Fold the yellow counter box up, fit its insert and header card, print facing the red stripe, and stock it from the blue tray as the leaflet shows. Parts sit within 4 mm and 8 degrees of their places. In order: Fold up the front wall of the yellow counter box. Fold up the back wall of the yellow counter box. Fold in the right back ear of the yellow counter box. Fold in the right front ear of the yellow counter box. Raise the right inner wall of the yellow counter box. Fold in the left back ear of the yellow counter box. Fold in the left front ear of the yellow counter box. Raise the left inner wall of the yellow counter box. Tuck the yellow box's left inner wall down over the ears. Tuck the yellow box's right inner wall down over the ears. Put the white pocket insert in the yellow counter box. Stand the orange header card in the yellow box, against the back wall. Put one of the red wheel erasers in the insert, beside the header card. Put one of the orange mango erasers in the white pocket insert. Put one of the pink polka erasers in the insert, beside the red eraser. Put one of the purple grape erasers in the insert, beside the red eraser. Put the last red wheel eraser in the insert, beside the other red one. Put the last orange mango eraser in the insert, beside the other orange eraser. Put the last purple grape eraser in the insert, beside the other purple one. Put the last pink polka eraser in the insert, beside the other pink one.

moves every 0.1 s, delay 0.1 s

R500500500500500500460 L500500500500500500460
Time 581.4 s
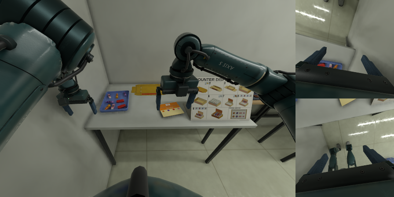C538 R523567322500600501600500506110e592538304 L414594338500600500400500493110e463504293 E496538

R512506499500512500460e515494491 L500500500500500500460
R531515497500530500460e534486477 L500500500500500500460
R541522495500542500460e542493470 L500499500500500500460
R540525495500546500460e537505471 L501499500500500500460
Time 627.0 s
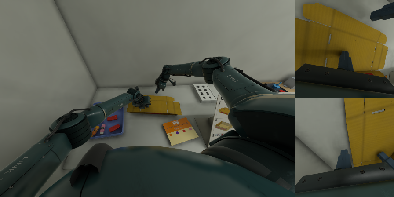C547 R515636394470595504494502400000e563551332 L499643360535588532593466489000e442569283 E476547

hold
hold
hold
R501502502
R501503503
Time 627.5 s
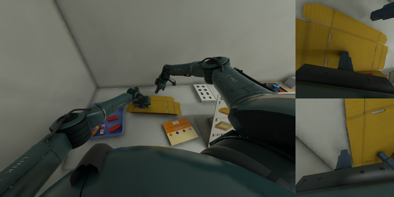C547 R515636394470595504494502400000e563551333 L498643360535588532594466489000e442569283 E476547

hold
hold
hold
R502512499498501501500
R504521497
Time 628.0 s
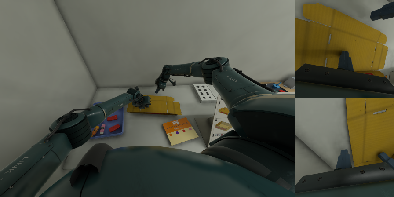C547 R516636395469595504494502400000e562552332 L498643360535588532594466489000e442569283 E476547

R503517493498501500500
R501506492
R500497491
R500492493
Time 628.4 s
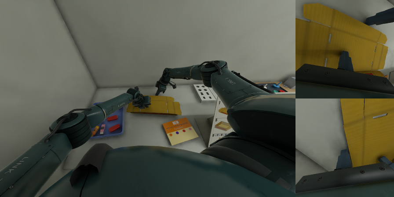C547 R516641392469595502493500400000e563554332 L498643360535588532594466489000e442569283 E476547

R500490494
R499491492
R499491490
R499492488499500500500e510486499
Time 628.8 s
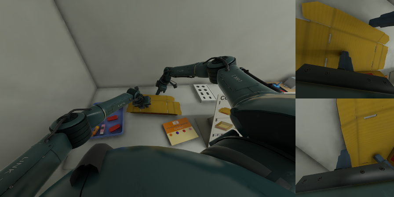C547 R516636389469595503493501400000e569548331 L498643360535588532594466489000e442569283 E476547

R499494486
R499497484
R499502481
R499507479
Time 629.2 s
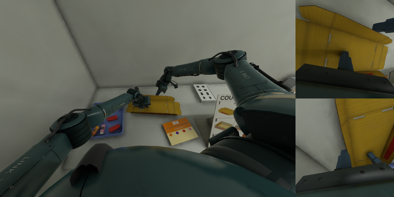C547 R516633383469595503492501400000e573543331 L498643360535588532594466489000e442569283 E476547

R499512480
R499513483
R500511490
hold
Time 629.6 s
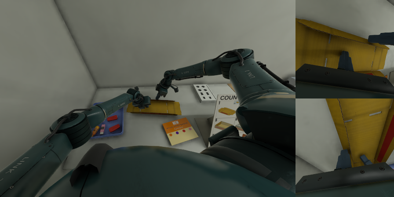C547 R515636376469595503493501400000e576543330 L498643360535588532594466489000e442569283 E476547

hold
R501495500
R501487500
R500481501
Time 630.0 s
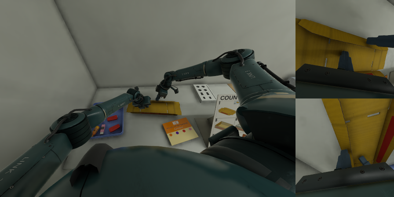C547 R515635375469595503493500400000e577542329 L499643360535588532594466489000e442569283 E476547

R500481501 L499506500499500500500
R500482499 L498486499496499500500
R500485495 L494462498491497500500
R499492492 L478449496486495499500
